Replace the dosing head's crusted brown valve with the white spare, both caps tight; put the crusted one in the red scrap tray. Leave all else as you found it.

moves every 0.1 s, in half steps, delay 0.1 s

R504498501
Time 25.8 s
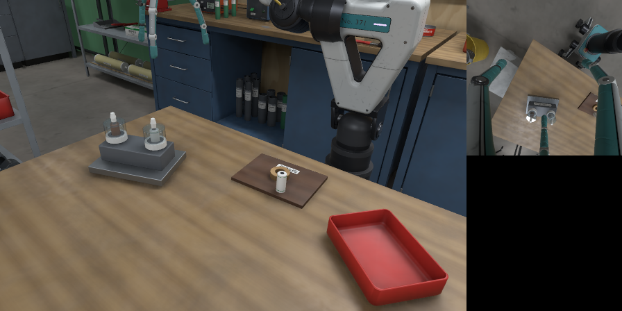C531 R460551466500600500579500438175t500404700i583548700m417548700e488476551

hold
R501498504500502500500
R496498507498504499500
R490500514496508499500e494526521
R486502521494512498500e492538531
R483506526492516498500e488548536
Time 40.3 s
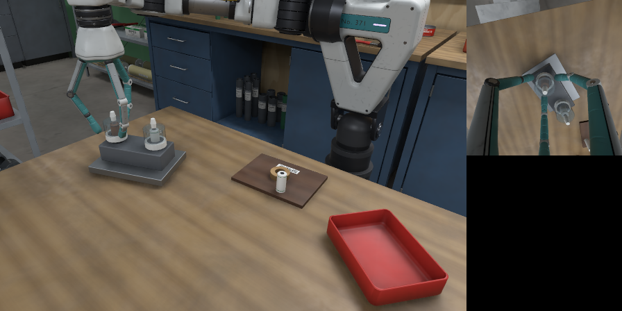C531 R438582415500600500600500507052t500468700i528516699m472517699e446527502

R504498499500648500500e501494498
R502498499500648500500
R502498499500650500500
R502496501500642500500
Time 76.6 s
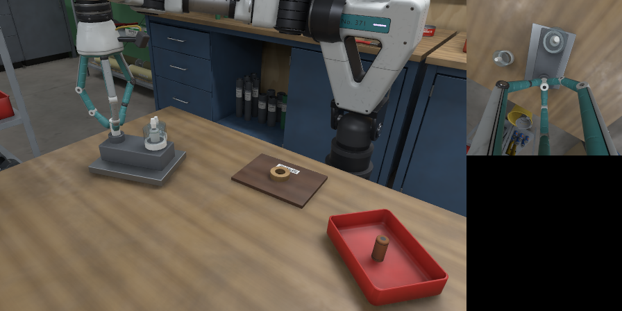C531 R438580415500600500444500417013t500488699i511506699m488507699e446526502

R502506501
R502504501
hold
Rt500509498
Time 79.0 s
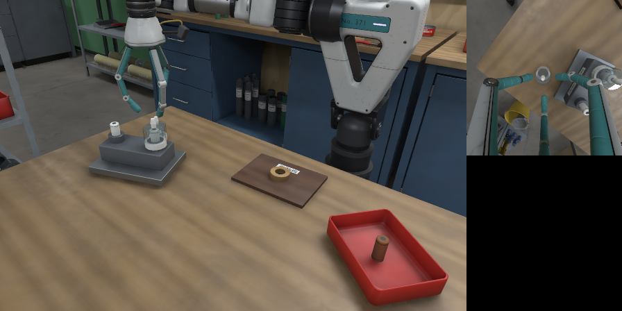C531 R453583443500600500459500409056t500466700i530517699m471517699e450529529

hold
hold
hold
R503518497
R503540495
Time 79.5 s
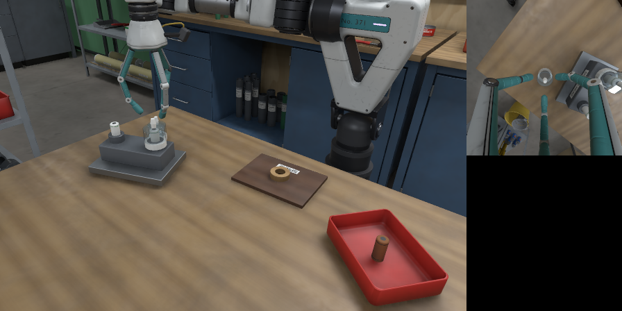C531 R453584444500600500459500409056t500466700i530517699m471517699e450530530

R503556495
R502556499
R504548501
R504538501
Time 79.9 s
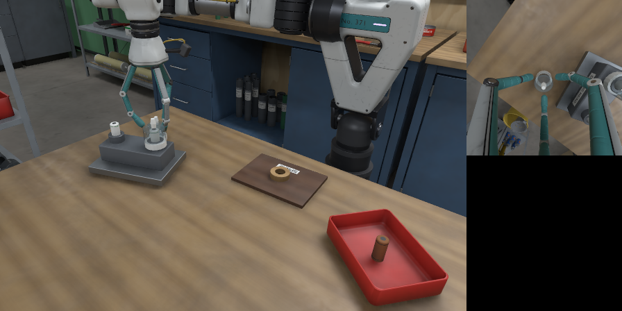C531 R453593443500600501459501409056t500466700i530517699m471517699e450532530

hold
R502508501
hold
hold
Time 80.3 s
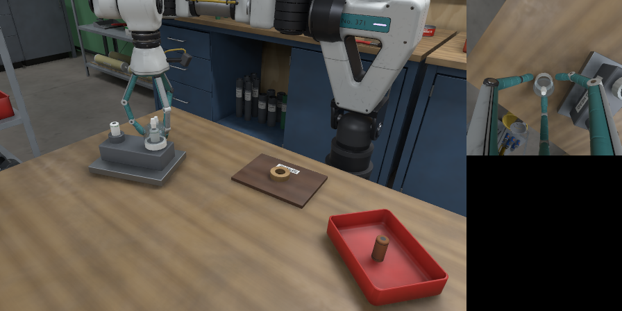C531 R454597443500600500459500409056t500466700i530517699m471517699e451533531

hold
R504498499500498500500t500503500i498499500m502499500
R502496499t500505500i496498500m504498500
Rt500505500i496498500
Rt500506500i496498500m504498500
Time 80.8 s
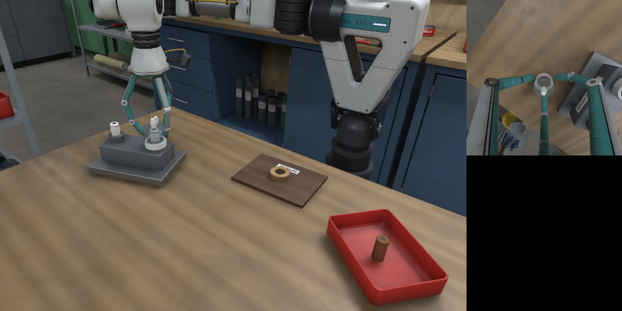C531 R454597443500600500460500408051t500469700i528516699m472516699e451534531

Rt500505500i496498500m504498500
Rt500506500i496498500m504498500
Rt500501500i496498500m499500500
Rt500505499i495497499m504497499
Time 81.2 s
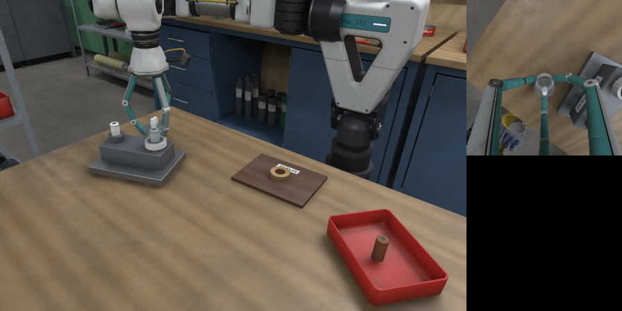C531 R453597443500600500460500408042t500474700i524514700m476515699e451534531

Rt500513496i485491495m516490495
Rt500517494i481488493m522487493
R502494499t500516495
R503474497
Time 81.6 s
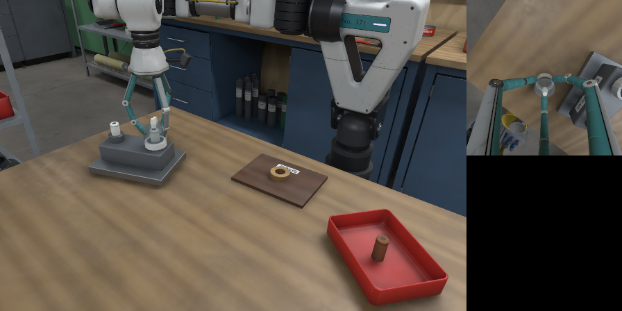C531 R453597443500600500460500408038t500477699i522514699m477514699e451534531

R498448491500502500500t500514496
R490424475
R479412455500504500500e486470451
R469412438
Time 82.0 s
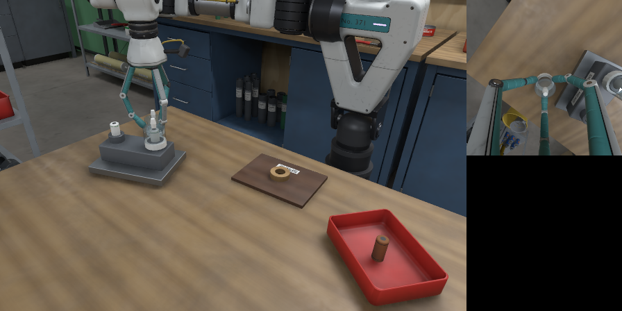C531 R453590441500600500460500409038t500477699i522513699m477514699e450532529

R465414429500504500500
R462422424499504502500
R461430420499504502500
R461446421499504502500
